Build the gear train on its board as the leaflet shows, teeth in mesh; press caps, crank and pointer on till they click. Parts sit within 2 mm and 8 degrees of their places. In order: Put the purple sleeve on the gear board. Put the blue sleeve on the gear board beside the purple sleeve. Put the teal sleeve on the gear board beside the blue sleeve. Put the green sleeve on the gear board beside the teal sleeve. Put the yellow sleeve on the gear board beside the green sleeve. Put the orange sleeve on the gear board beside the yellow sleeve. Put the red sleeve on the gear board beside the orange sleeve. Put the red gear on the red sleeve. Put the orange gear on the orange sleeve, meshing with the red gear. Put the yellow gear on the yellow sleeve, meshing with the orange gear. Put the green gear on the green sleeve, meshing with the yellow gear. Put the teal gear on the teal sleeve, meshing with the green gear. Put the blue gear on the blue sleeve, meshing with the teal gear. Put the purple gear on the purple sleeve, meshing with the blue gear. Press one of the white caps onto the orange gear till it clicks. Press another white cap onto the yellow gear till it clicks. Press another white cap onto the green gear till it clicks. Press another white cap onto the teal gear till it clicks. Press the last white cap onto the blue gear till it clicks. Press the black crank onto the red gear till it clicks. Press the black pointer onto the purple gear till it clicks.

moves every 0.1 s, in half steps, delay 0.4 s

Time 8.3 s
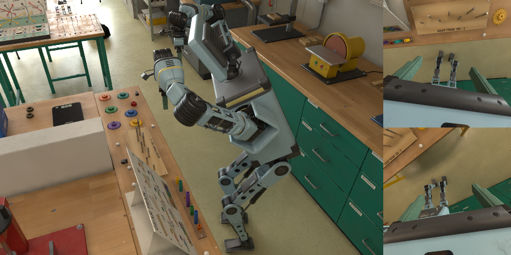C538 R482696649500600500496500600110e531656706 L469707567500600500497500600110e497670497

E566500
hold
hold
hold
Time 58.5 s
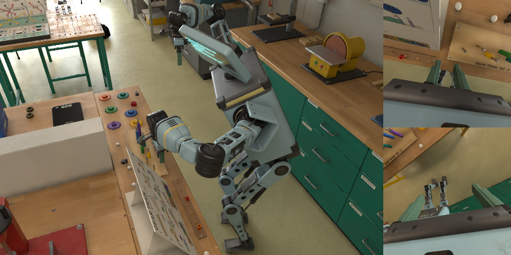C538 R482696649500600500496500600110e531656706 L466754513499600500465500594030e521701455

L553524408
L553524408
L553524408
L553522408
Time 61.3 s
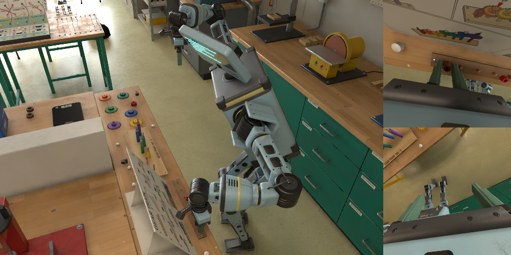C538 R482696648500600500496500600110e531656706 L504778447500600500465500594015e581724446

L499474502
L495446506e491504498
L484426525
L470420545
L458432564
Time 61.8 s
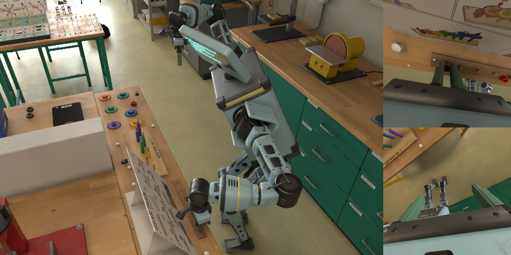C538 R482696648500600500496500600110e531656706 L504778447500600500465500594015e581724446

L447450578
L443468584
L442480589
L442490589
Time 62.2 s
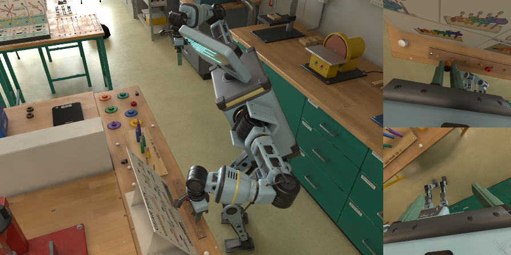C538 R482696648500600500496500600110e531656706 L499762454499600500465500594015e573721444

L441494590
L440498592e407464516
L438498591e402462525
L439498589e403464530
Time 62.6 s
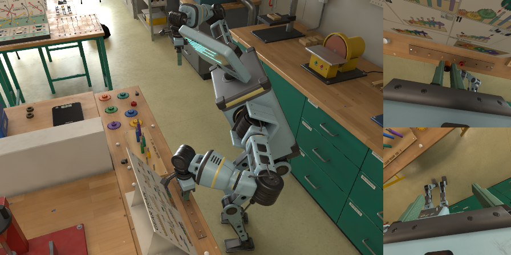C538 R482696648500600500496500600110e531656706 L487756472500600500465500594015e555714443

L441498590e407470536
L438498591e406474543
L439498589e408478551
L441498590e409480560
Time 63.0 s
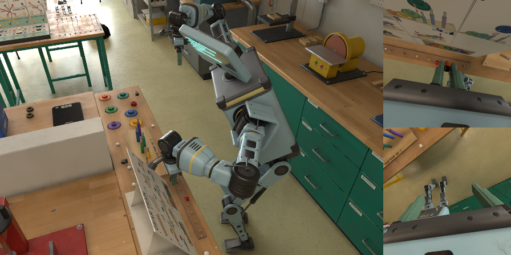C538 R482696648500600500496500600110e531656706 L474755492500600500465500594015e534706448

L440500592e415478564
L439500589
L440504588
L447514578
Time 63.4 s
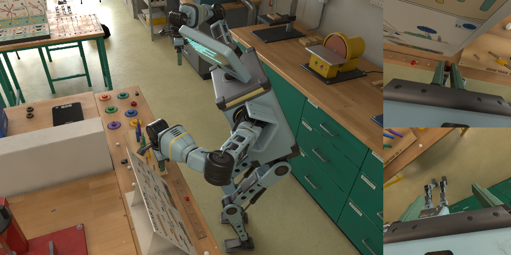C538 R482696648500600500495500600110e531656706 L461755512500600500465500594015e514701459

L459524562
L474528538
L487528518
L496518505
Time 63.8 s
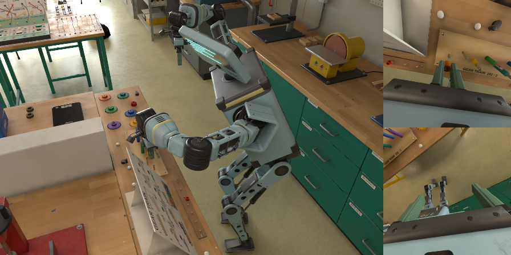C538 R482696649500600500496500600110e531656706 L448756531500600500465500594015e498699474

hold
hold
hold
hold
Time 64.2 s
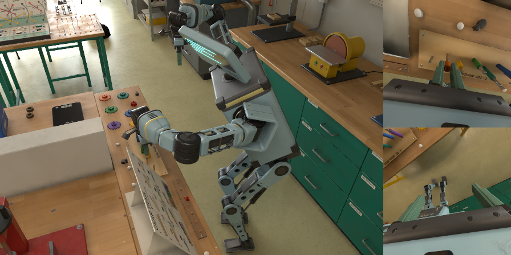C538 R482696649500600500496500600110e531656706 L444761538500600501465499594015e493701479

L500502500499500502500
L500506500
L500508500
L500508500
L500508500
